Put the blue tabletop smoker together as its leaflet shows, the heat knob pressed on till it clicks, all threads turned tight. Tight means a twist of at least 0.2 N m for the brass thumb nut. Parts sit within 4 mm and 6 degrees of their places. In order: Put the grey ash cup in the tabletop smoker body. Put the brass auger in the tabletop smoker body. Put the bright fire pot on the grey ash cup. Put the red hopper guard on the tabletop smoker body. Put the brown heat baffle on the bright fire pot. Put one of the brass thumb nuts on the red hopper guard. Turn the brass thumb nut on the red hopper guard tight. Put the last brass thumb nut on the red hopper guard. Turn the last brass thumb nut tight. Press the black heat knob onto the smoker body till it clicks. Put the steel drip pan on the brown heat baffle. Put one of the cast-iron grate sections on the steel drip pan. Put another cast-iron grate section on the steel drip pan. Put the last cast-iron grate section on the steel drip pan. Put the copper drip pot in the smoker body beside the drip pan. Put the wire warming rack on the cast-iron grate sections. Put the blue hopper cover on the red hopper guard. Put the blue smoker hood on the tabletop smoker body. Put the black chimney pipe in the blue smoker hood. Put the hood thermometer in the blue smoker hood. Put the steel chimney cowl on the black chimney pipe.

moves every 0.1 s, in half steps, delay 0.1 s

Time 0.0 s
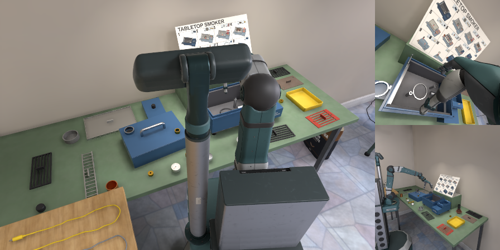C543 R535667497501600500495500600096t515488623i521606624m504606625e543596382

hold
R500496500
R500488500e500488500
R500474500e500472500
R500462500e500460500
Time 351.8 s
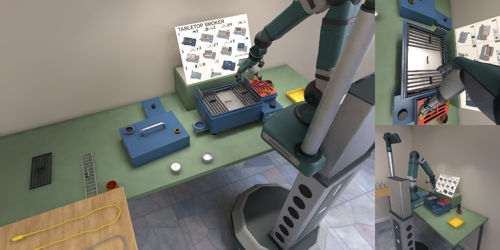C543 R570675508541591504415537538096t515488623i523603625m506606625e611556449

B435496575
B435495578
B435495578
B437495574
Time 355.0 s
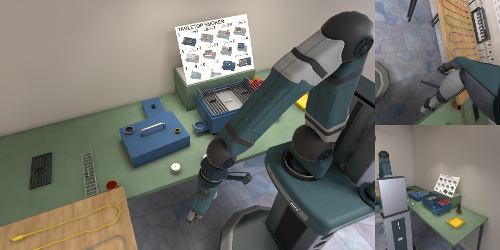C543 R507675346505591541444537425096t515488623i523603625m506606625e578556374

B506501504
B508501497
B516501492
B528501486
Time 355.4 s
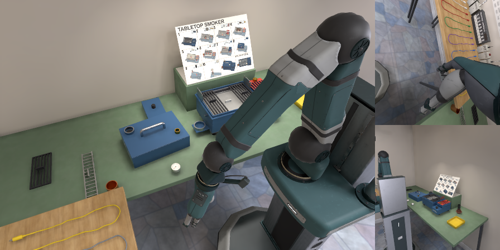C543 R504674344504591541445536425096t515488623i523603625m506606625e574556372

R496502499 B538500478
B547500472
R496500501 B554499469
B561499466
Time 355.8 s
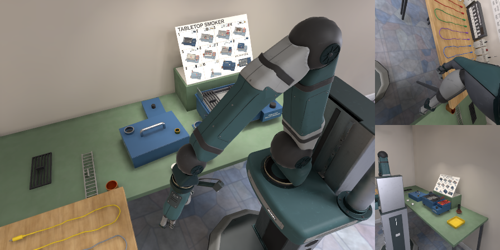C543 R486675343507591541441537428096t515488623i523603625m506606625e560556367

B565498464
B568498463
R501500502500502500500 B568498463
B566497464
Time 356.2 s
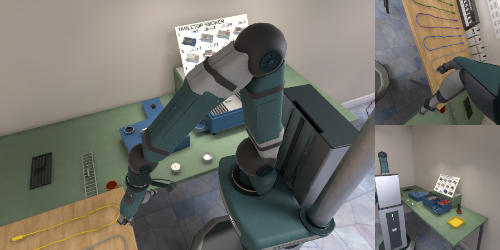C543 R455675345511591540435537434096t515488623i523603625m506606625e532556362

R500500500500500500500 B562497465
B558498471
B551498476
B543498478
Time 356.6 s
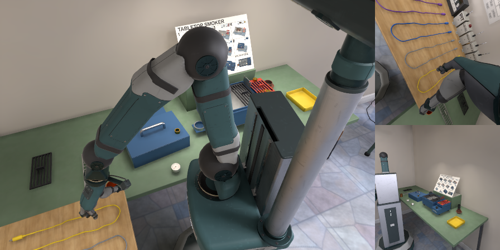C543 R425675350515591538428537441096t515488623i523603625m506606625e500556359

B533498483
B523499490
B511499497
hold
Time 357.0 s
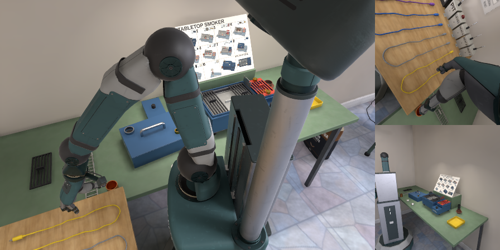C543 R414675353517591538426537444096t515488623i523603625m506606625e490556359

hold
hold
hold
B500500500
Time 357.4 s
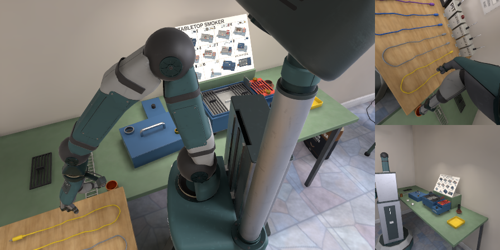C543 R414675353516591538426537444096t515488623i523603625m506606625e489556359

hold
hold
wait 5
R498500501500502500500t500502501i501500500m500499500
R490506509499508502500t500516501i500489500m500488500
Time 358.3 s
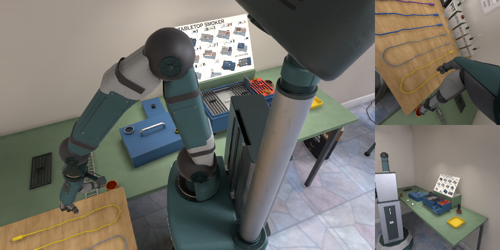C543 R414675353516591538426537444096t515488623i523603625m506606625e489556359

R478512518497516505500t500513501
R468516527493524506500t500512500i500491499m500488500
R460518531492530508500t500505499i500492499m500488500
R456520536492534508500t500504498i500488500m500488500
